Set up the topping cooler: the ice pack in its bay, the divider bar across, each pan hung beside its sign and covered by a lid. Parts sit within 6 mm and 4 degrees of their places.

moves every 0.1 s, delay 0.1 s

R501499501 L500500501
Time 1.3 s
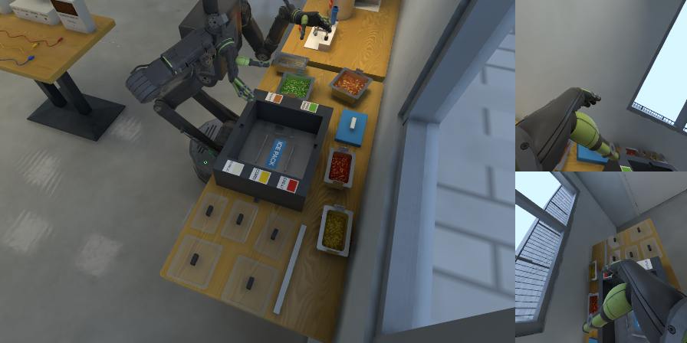C558 R502660440591532474462540416096t515488623i521606624m504606625r487607622l472604602e412661435 L563687549509519402410544500096t515512623i521394624m504394625r487393622l472396602e510759617

hold
Ri501500500r500489501l500498501 L501499501
Ri502500500m501500500r500458494l502476507 L501499501
Rm502500500r502436467l506446496
Rm502500500r503447447l507438468
Ri501500500r502475452l504460454
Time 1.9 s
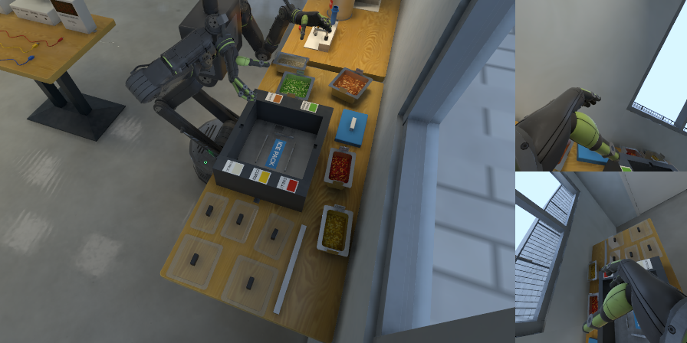C558 R502660440591532474462540416096t515488623i523605624m505606625r488565615l474580609e412661435 L563687549509519402410544500096t515512623i521394624m504394625r487393622l472396602e510758617

Rl502486464
R500499501r500500493l501500485
Rr500500498l501500497
Rl501500498 Le502497512
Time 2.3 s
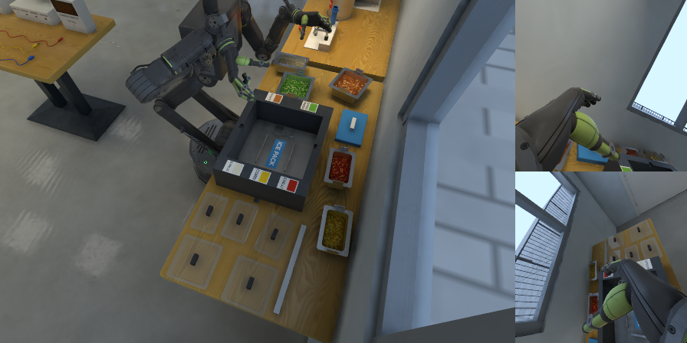C558 R502660440591532474462540416096t515488623i524605624m506606625r490540568l478538565e412661435 L563687549509519402410544500096t515512623i521394624m504394625r487393622l472396602e510758617

Rr500500499 Le506491531
Rl500500498 Le508486542
Rl500500498 Le508482544
Le508479542
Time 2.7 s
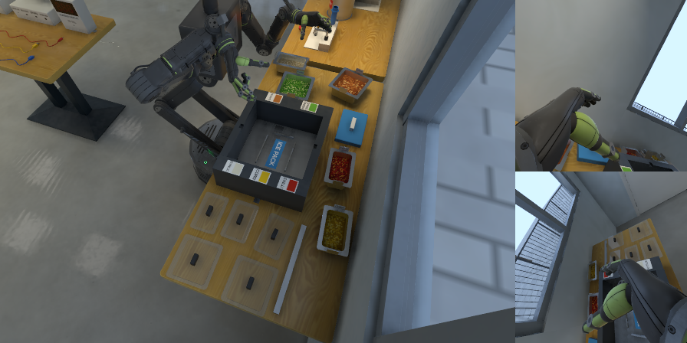C558 R502660440591532474462540416096t515488623i524605624m506606625r490540567l479538562e412661435 L563687549509519402410544500096t515512623i521394624m504394625r487393622l472396602e512755628

L501499501e508477538
Rl500501499 L501499501e508476535
Le507474532
Le507474529
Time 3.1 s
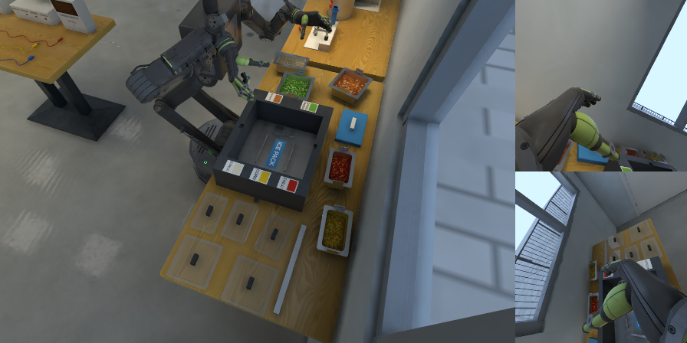C558 R502660440591532474462540416096t515488623i524605624m506606625r490540566l479539560e412661435 L563687549509519402410543500096t515512623i521394624m504394625r487393622l472396602e516745644

Le507473526
Le505476521
hold
hold
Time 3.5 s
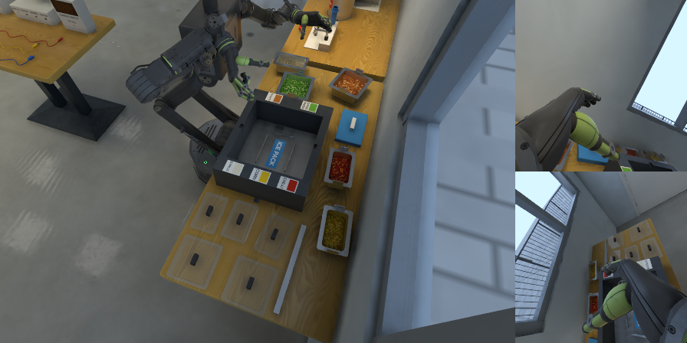C558 R502660440591532474462540416096t515488623i524605624m506606625r490540566l478539560e412661435 L563687549509519402410543500096t515512623i521394624m504394625r487393622l472396602e519734655

hold
hold
L507501509504498501500
L514502519509495502500e501471523
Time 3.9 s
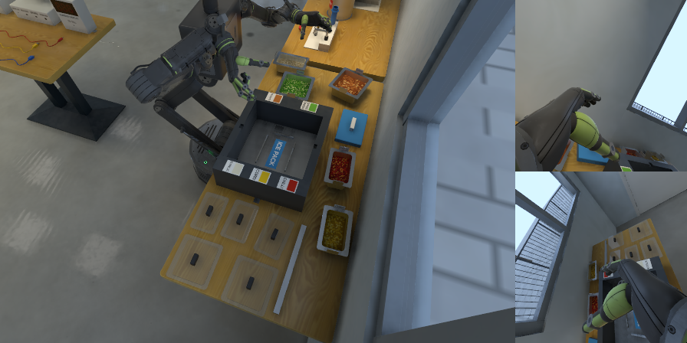C558 R502660440591532474462540416096t515488623i524605624m506606625r490540566l478539560e412661435 L563687549509519402410543500096t515512623i521394624m504394625r487393622l472396602e519734656

L520503526514494502500
L523504529516493503500
L526504531516492504500
L526504532517492504500
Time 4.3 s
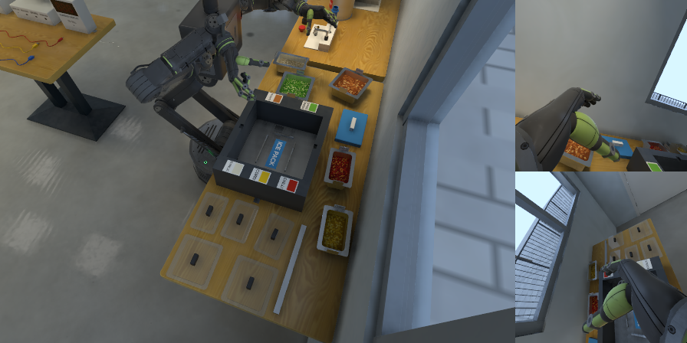C558 R502660440591532474462540416096t515488623i524605624m506606625r490540566l478539560e412661435 L572690561517539410408540500096t515512623i521394624m504394625r487393622l472396602e519718667

L526505532517492504500
L525505531517492504500
L525505530517492504500
L526505530518492504500
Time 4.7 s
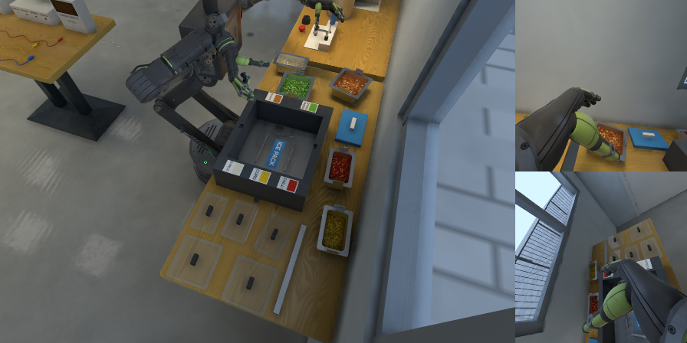C558 R502660440591532474462540416096t515488623i524605624m506606625r490540566l478539560e412661435 L584693575524561425406534498096t515512623i521394624m504394625r487393622l472396602e518704673

L526506530518492504500
L525506529517493504500
L525506529517492504500
L526506530517492504500
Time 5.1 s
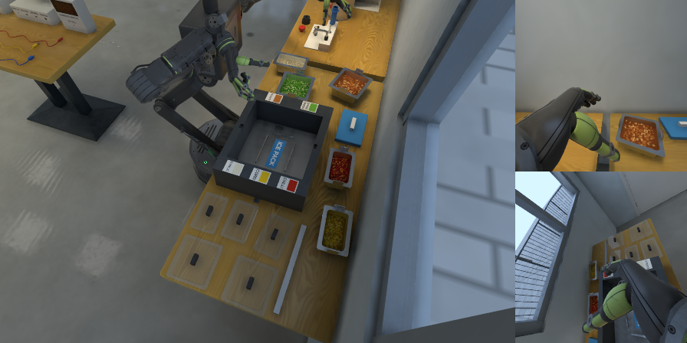C558 R502660440591532474462540416096t515488623i524605624m506606625r490540566l478539560e412661435 L595697589527580446405529496096t515512623i521394624m504394625r487393622l472396602e521701671

L526506529517492504500
L526506529517492504500
L525506528517492503500
L523505526515493503500
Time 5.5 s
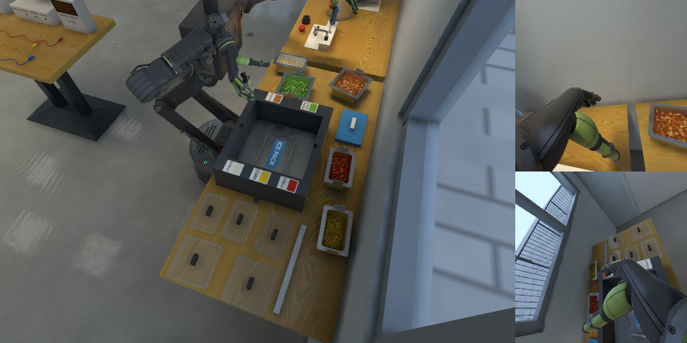C558 R502660440591532474462540416096t515488623i524605624m506606625r490540566l478539560e412661435 L606700602527592471404525491096t515512623i521394624m504394625r487393622l472396602e527701666

L518504520512495502500
L513503514509496501500
L507502508505497501500
L502500502502499500500
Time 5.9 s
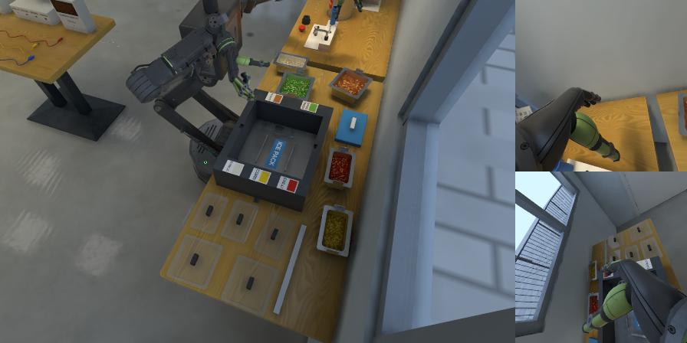C558 R502660440591532474462540416096t515488623i524605624m506606625r490540566l478539560e412661435 L614702611525596488404524488096t515512623i521394624m504394625r487393622l472396602e532700662

hold
L499499500
hold
hold
hold
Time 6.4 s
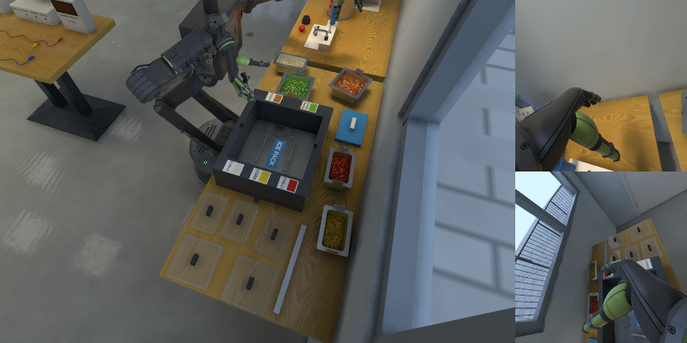C558 R502660440591532474462540416096t515488623i524605624m506606625r490540566l478539560e412661435 L614702611526596489404524488096t515512623i521394624m504394625r487393622l472396602e532700662

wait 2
R500500500
R501501500502500500500 L500498500
R503504501506499499500
R505507501510498498500e500508497
R507510501514497497500e500511496
R509511503518496497500e502513495
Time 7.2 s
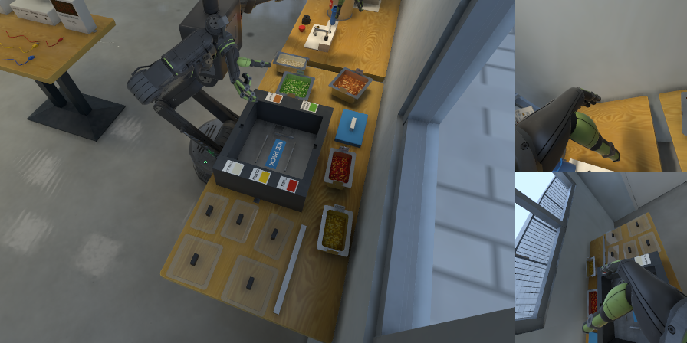C558 R504662441592533478464547419096t515488623i524605624m506606625r490540566l478539560e412663434 L614702611526596489404524488096t515512623i521394624m504394625r487393622l472396602e532700662

R512513505522495496500e504517493 L499499500
R514514508526494495500e504521492
R516513511530494494500e506522492
R519511515535494493500e508525491
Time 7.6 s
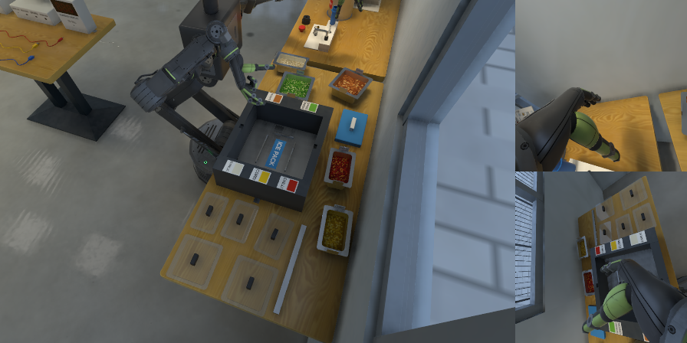C558 R509668443595531495473572436096t515488623i524605624m506606625r490540566l478539560e413670432 L614702611526596489404524488096t515512623i521394624m504394625r487393622l472396602e532700662

R521507517538493492500e511526492
R522501520542493492500e513527492
R524495521546493492500e516529492
R525488520549493492500e521531493 Le500499501
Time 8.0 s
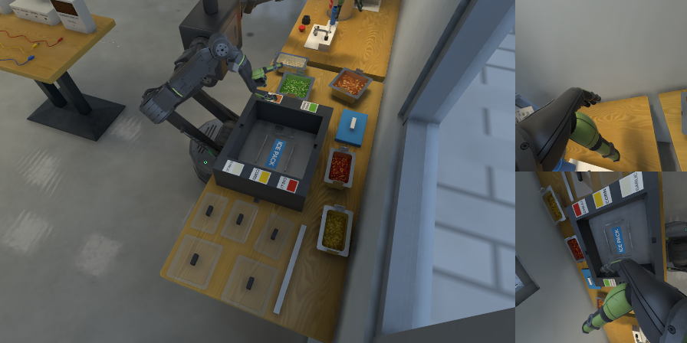C558 R517671450597519516485596476096t515488623i524605624m506606625r490540566l478539560e418680428 L614702611526596489404524488096t515512623i521394624m504394625r487393622l472396602e532700662

R526480518552492492500e526533493
R527472515555492494500e530530495
R530468508558493496500e533529497
R533466500559493499500e536527499
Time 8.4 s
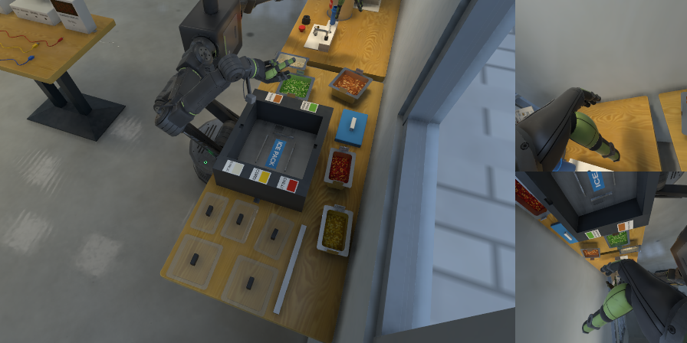C558 R529661460594485530494582557096t515488623i524605624m506606625r490540566l478539560e428693426 L614702611526596489404524488096t515512623i521394624m504394625r487393622l472396602e532700662

R536466493561492502500e538524501
R541468486561491505500e542522504
R547476481561491509500e546520507
R555484479561490513500e548517510
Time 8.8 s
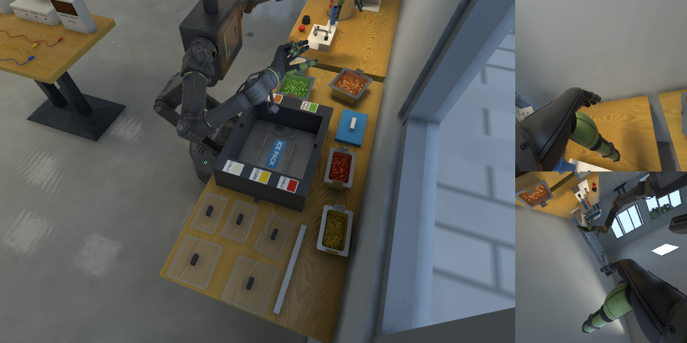C558 R544646457592466518483506598096t515488623i524605624m506606625r490540566l478539560e445703426 L614702611526596489404524488096t515512623i521394624m504394625r487393622l472396602e532700662

R562494480559489517500e548510512
R568504486557488520500e549506515
R572514495554488523500e549503518
R575524505550489526500e548499521
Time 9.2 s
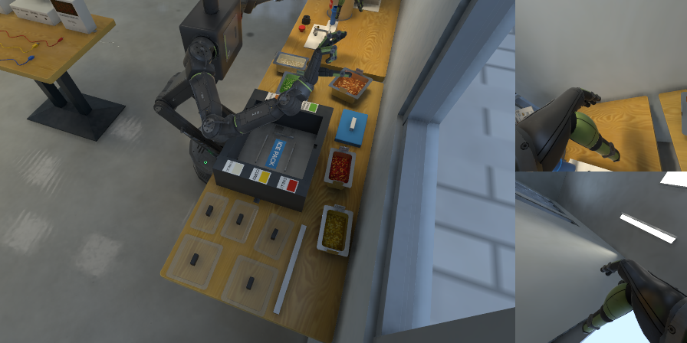C558 R571643448597479509478424561096t515488623i524605624m506606625r490540566l478539560e466707431 L614702611526596489404524488096t515512623i521394624m504394625r487393622l472396602e532700662

R576531516547489529500e547495524
R573537526543491531500e547491527
R566541534536495533500
R552539538526498534500
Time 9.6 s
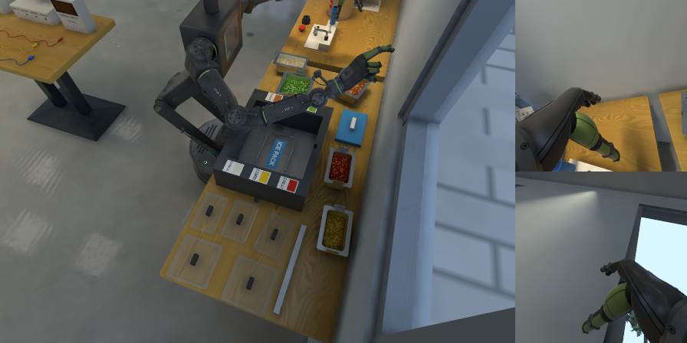C558 R605656454597511523512401495096t515488623i524605624m506606625r490540566l478539560e487704441 L614702611526596489404524488096t515512623i521394624m504394625r487393622l472396602e532700662

R538537539518499533500e530483524
R525534538511499530500e526485523
R516534540507498529500
R509532538505498528500
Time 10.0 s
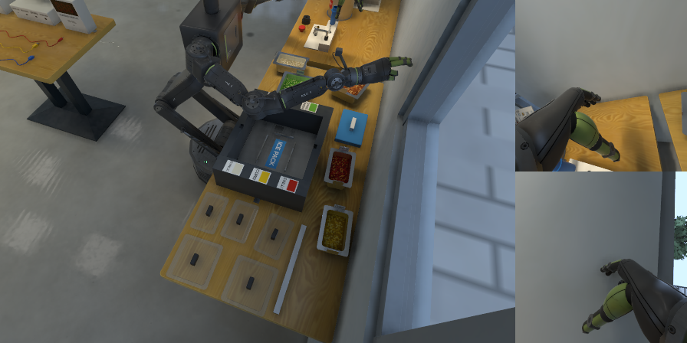C558 R623674471581546535557424469096t515488623i524605624m506606625r490540566l478539560e500698451 L614702611526596489404524488096t515512623i521394624m504394625r487393622l472396602e532700662

R502530534503498527500
R496528526501499526500
R491527516499500524500
R488525506498500522500
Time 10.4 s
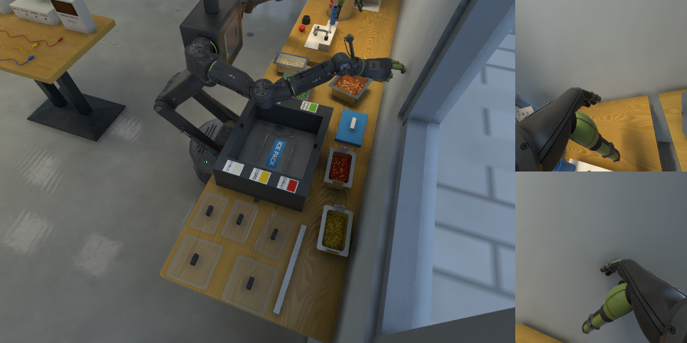C558 R625689486556572541583454467096t515488623i524605624m506606625r490540566l478539560e507692459 L614702611525596489404524488096t515512623i521394624m504394625r487393622l472396602e532700662

R487523497498501520500
R486521491498501518500
R485518488498501516500
R485515487498502513500
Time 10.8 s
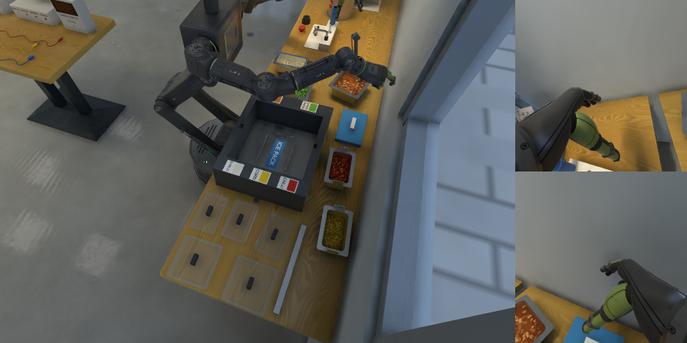C558 R620701487532587538592480467096t515488623i524605624m506606625r490540566l478539560e510688463 L614702611526596489404524488096t515512623i521394624m504394625r487393622l472396602e532700662

R487512488498502511500
R488510489498501510500
R490506492499500507500
R493503495500500504500
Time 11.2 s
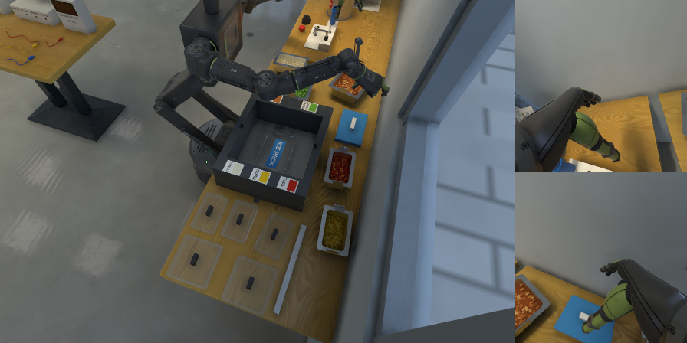C558 R614707482517592535594496466096t515488623i524605624m506606625r490540566l478539560e510687463 L614702611526596489404524488096t515512623i521394624m504394625r487393622l472396602e532700662

R496501496500501502500
hold
hold
hold
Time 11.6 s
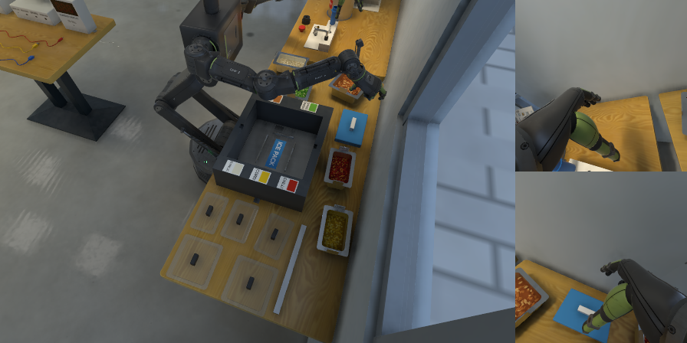C558 R612708480513593535594500465096t515488623i524605624m506606625r490540566l478539560e510686463 L614702611526596489404524488096t515512623i521394624m504394625r487393622l472396602e532700662

hold
hold
R497498499
hold
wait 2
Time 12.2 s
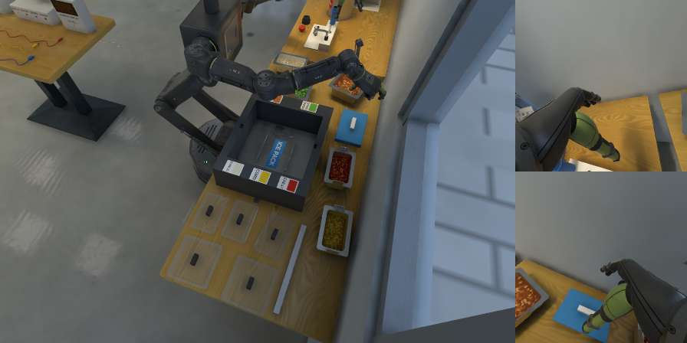C558 R612708480513593535594500465096t515488623i524605624m506606625r490540566l478539560e510686463 L614702611526596489404524488096t515512623i521394624m504394625r487393622l472396602e532700662

R498510500t500508501i500489501m500492500
R498523500t500512501i500485501m500488500
R498534499t500513501i500486501m500488500 L499499499
R498539499500499500500t500512500i500489500m500488500
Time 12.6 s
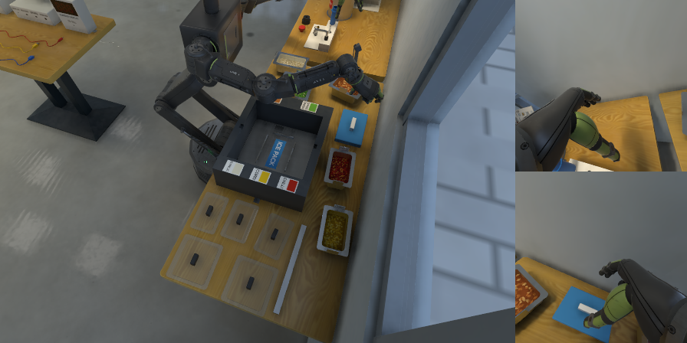C558 R612715480513593535594500465083t515497624i524593626m506597625r490540566l478539560e509689462 L614702611526596489404524488096t515512623i521394624m504394625r487393622l472396602e532700662

R498543500t500513500i500489500m500488500
R498544500t500513500i500490500m500488500
R498544500t500513500i500489500m500488500
R498542500t500511500i500490500m500488500
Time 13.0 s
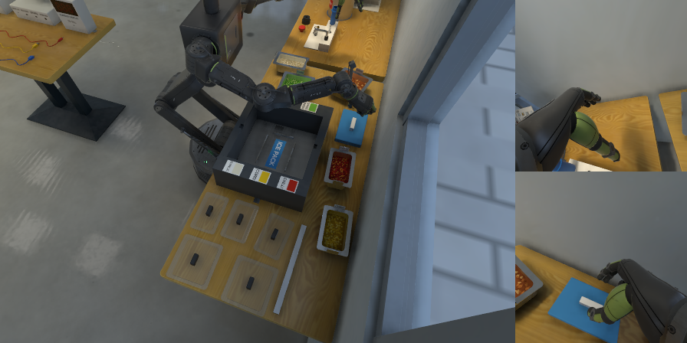C558 R612734480513593535594500466055t515512624i524581626m506583625r490540566l478539560e508699461 L614702611526596489404524488096t515512623i521394624m504394625r487393622l472396602e532700662

R498536500500500500500t500508500i500495500m500495500
R498529500t500502500i500496500m500495500
R498517500t500502500m500497500
R498507499t500504499i500495499m500496499r500500499l501500499
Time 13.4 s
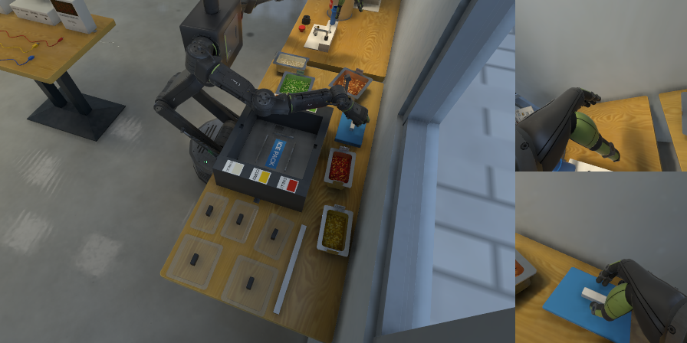C558 R612749481512593535594500466039t515520624i524573626m506574625r490540566l478539560e506708463 L614702611525596489404524488096t515512623i521394624m504394625r487393622l472396602e532700662

Rt500502500i500499500m500498500l501500500
hold
Ri500502500
hold
R499500500
R499504500
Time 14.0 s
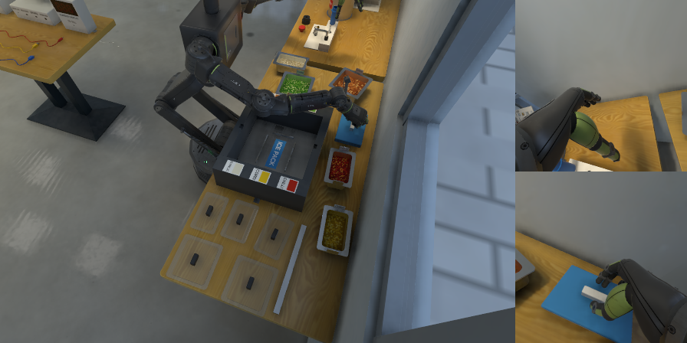C558 R612750480513593535594500466035t515522624i524572625m506572625r490540566l479539560e506709463 L614702611526596489404524488096t515512623i521394624m504394625r487393622l472396602e532700662

R499509500
R498511500500501499500
R499510500
R499506499
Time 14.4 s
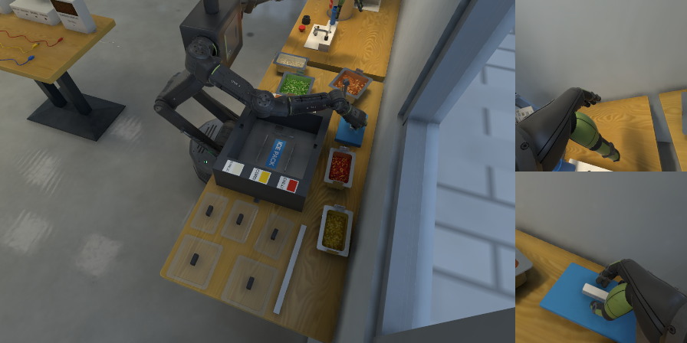C558 R612754480514593535594500465035t515522624i524572625m506572625r490540566l479539560e506710464 L614702611525596489404524488096t515512623i521394624m504394625r487393622l472396602e532700662

R499502500
hold
hold
hold
Rt500512500i500489500m500488500
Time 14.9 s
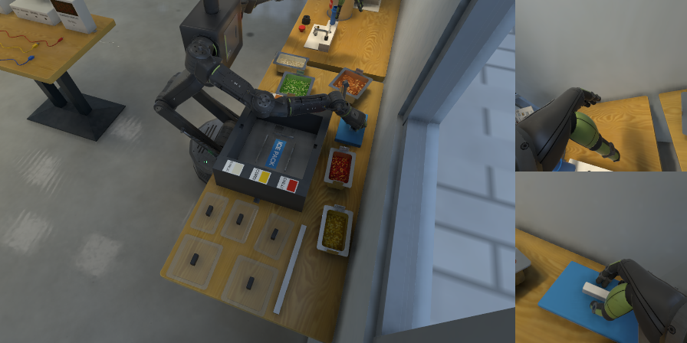C558 R612755480514593535594499465035t515522624i524572625m506572625r490540566l479539560e506711464 L614702611526596489404524488096t515512623i521394624m504394625r487393622l472396602e532700662

R498499499
Rt500512500i500488500m500489500
Rt501506498i499497499m500497498l500500499
Rt501514495i499495498m500494496r500501498l500500498
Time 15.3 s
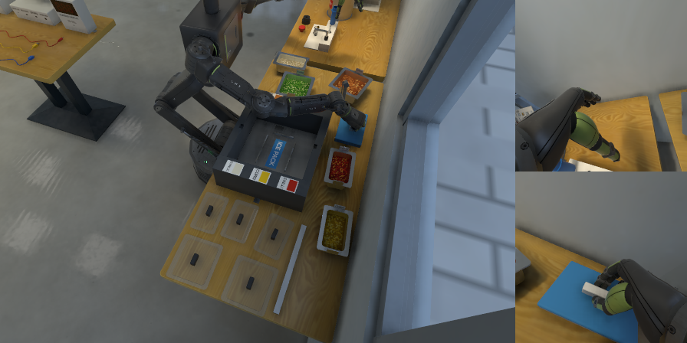C558 R612755480514593535594499465015t515532625i524562626m506562626r490540566l479539560e506711464 L614702611526596489404524488096t515512623i521394624m504394625r487393622l472396602e532700662

Rt503524490i498491496m500490494r500500497l500500497
Rt503525490i498489496m499488495r500500497
Rt503525490i498487496m499487495r500500497l501500497
Rr500500497
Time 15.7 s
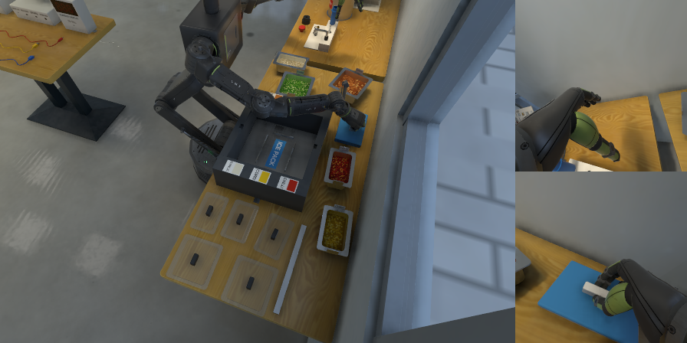C558 R612755480514593535594499465013t515534624i523562625m506562625r490540563l479539557e506711464 L614702611526596489404524488096t515512623i521394624m504394625r487393622l472396602e532700662

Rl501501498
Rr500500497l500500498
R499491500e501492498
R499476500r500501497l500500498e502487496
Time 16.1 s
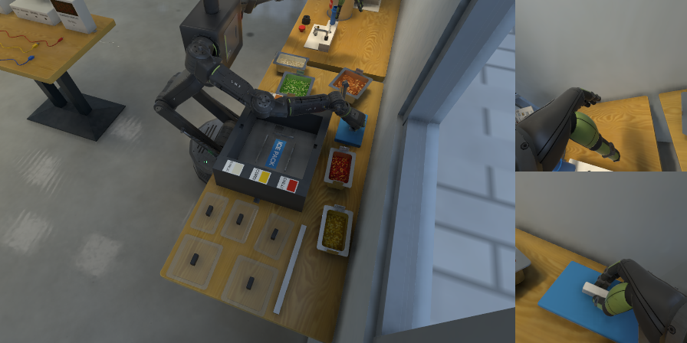C558 R612755480514593535594500465012t515534624i523561625m506561625r490540560l479540554e506711464 L614702611526596489404524488096t515512623i521394624m504394625r487393622l472396602e532700662

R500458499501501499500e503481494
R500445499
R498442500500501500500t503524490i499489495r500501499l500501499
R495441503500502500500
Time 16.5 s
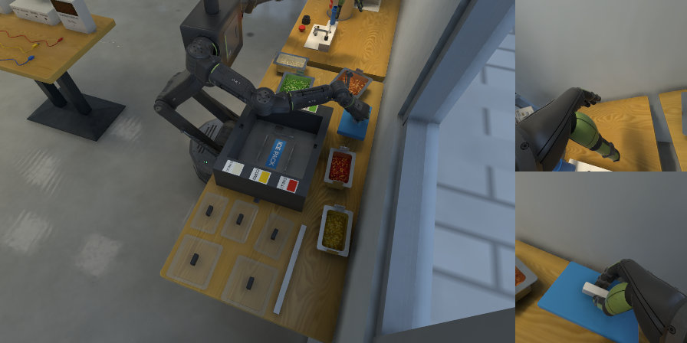C558 R612738480514592535593499464012t515534624i523561625m506561625r490541557l479540552e506704461 L614702611526596489404524488096t515512623i521394624m504394625r487393622l472396602e532700662

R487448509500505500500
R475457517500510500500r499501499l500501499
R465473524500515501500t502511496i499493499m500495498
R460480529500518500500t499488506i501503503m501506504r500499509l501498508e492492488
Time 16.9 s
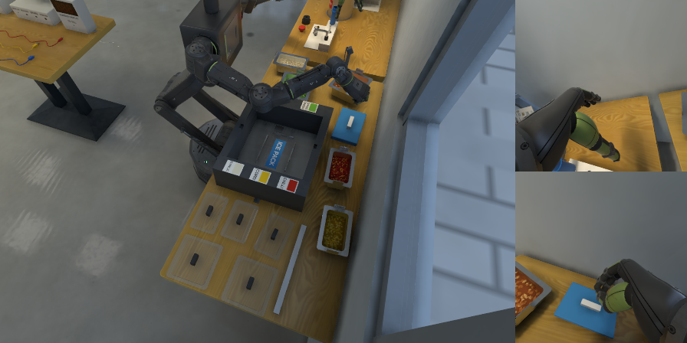C558 R605718486518592533589499454000t516547619i523555622m506552622r490542557l478541551e505696457 L614702611526596489404524488096t515512623i521394624m504394625r487393622l472396602e532700662

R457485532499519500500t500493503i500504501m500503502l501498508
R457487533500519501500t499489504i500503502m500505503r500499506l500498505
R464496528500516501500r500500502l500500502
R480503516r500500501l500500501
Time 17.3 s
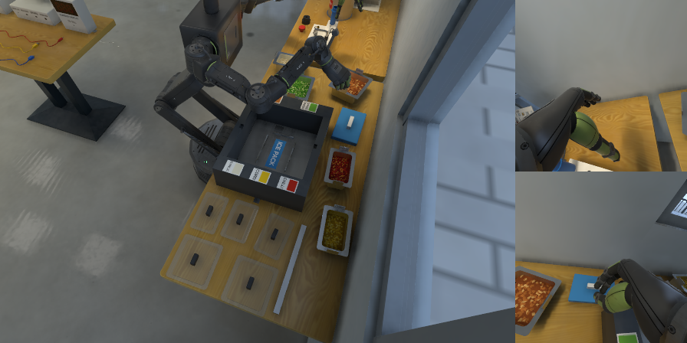C558 R588712500526592528573499432004t515538623i523559625m506557625r490540565l478539558e503693453 L614702611525596489404524488096t515512623i521394624m504394625r487393622l472396602e532700662

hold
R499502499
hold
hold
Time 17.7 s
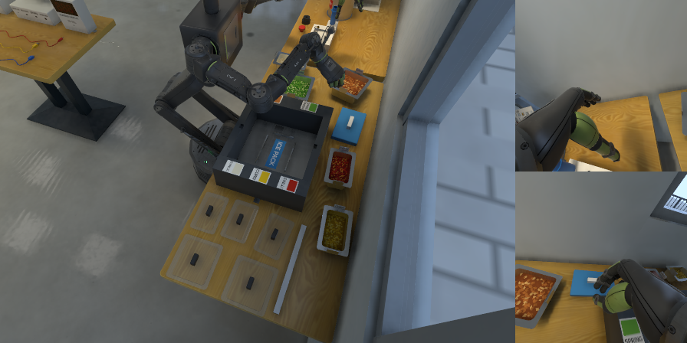C558 R585714502526593526570500429008t515536624i523558626m506558625r490540566l479539559e503694454 L614702611525596489404524488096t515512623i521394624m504394625r487393622l472396602e532700662

R500500499t500499500m500501500
R506508493500497500500t500487500i500512500m500513500
R514518487500493500500t500486500i500513500m500514500
R521526481500490500500
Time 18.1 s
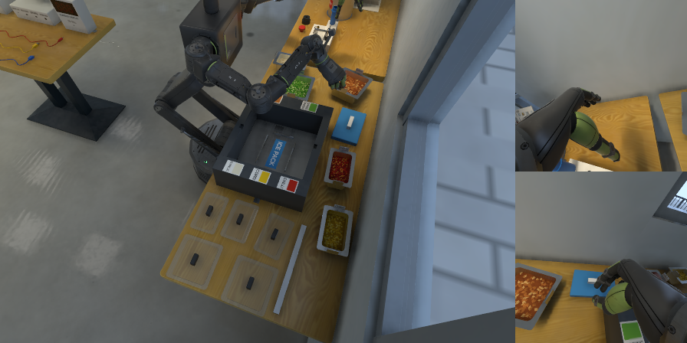C558 R587716500525593527573500431019t515530624i523563626m506564626r490540566l479539559e503694454 L614702611526596489404524488096t515512623i521394624m504394625r487393622l472396602e532700662

R525531478500488500500
R527534477501486500500
R528534477501486500500
R527534477500487499500
